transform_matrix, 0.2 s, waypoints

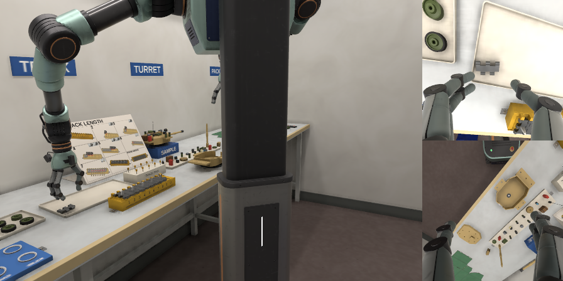R 608 -126 338, 0 0 -100, 0 100 0, 126, tips 0 -75 146, 12 74 147, -12 74 147. L 175 574 75, 4 -3 -100, 81 -59 5, 62, tips 0 40 146, 12 -39 146, -12 -38 146. Base. Camera -902 309 441, 96 -22 -20, -23 -97 -3
right matrix: -1.000 0.000 -0.002 0.608 0.000 1.000 -0.001 -0.126 0.002 -0.001 -1.000 0.338; gripper: 0.126; thumb: 0.000 -0.075 0.146; index: 0.012 0.074 0.147; middle: -0.012 0.074 0.147
left matrix: 0.586 0.809 0.045 0.175 0.810 -0.585 -0.028 0.574 0.004 0.053 -0.999 0.075; gripper: 0.062; thumb: 0.000 0.040 0.146; index: 0.012 -0.039 0.146; middle: -0.012 -0.038 0.146
base: 0.000 0.000 0.000

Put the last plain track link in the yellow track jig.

right matrix: -1.000 0.000 -0.001 0.608 0.000 1.000 0.000 -0.127 0.001 0.000 -1.000 0.338
left matrix: 0.585 0.810 0.050 0.173 0.811 -0.584 -0.037 0.572 -0.001 0.062 -0.998 0.058; index: 0.012 -0.038 0.147; middle: -0.012 -0.038 0.147
base: 0.000 0.000 -0.001
